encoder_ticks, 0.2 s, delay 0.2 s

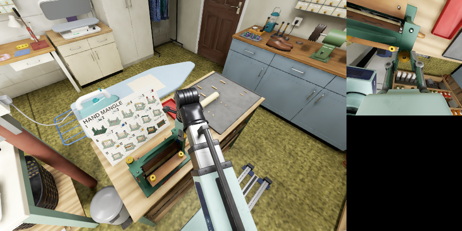R joints -65 107 42 42 0 -107 -43, 268 471 215, 0 0 -100, 95 31 0, 29. Torso joints 642. Base. Head 50 50. Camera 4 229 778, 41 49 -77, 77 -64 0
1304,3267,42,42,2044,827,1562,29,642,0,0,2048,2618,2618

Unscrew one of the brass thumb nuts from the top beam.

1305,3267,42,42,2046,826,808,19,642,0,0,2048,2618,2617
